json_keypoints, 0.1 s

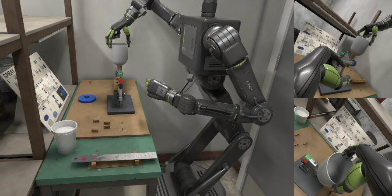R 421 -127 335, 2 -2 -100, 97 26 1, 82, tips 15 -1 124, 24 96 125, 6 95 125, -10 40 63, -21 39 57. L 277 62 197, 7 -98 -16, -92 0 -39, 14, tips 16 -26 124, 15 -67 125, 7 -44 73, -10 -40 66, -22 -39 60. Base. Camera 477 998 534, -17 -90 -40, -98 17 4
{"right": {"points": [418.3, -124.5, 455.1, 371.6, -140.0, 334.4, 469.9, -113.4, 335.9], "thumb": [14.8, -1.4, 124.0], "index": [23.7, 95.7, 125.2], "middle": [6.1, 95.0, 125.2], "ring": [-9.7, 39.9, 63.3], "little": [-21.3, 39.4, 56.9]}, "left": {"points": [268.6, 180.1, 216.7, 260.9, 61.9, 190.7, 292.4, 61.9, 204.1], "thumb": [15.6, -26.1, 124.2], "index": [15.2, -67.0, 125.5], "middle": [6.7, -43.7, 73.5], "ring": [-9.8, -40.1, 66.0], "little": [-21.6, -38.9, 59.6]}, "base": [0.0, 0.0, 0.000]}

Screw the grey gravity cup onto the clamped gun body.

{"right": {"points": [418.9, -125.0, 455.4, 378.1, -133.6, 334.8, 463.8, -121.3, 336.0], "thumb": [15.9, 18.2, 124.9], "index": [22.9, 85.8, 126.2], "middle": [6.2, 86.4, 125.1], "ring": [-9.7, 39.9, 60.3], "little": [-20.2, 39.3, 55.1]}, "left": {"points": [268.7, 179.9, 216.6, 261.0, 61.7, 190.7, 292.4, 61.7, 204.0], "thumb": [15.4, -26.2, 124.2], "index": [15.1, -66.7, 125.5], "middle": [6.6, -44.0, 73.2], "ring": [-9.8, -40.1, 66.2], "little": [-21.4, -38.9, 59.6]}, "base": [-0.2, -0.2, 0.000]}
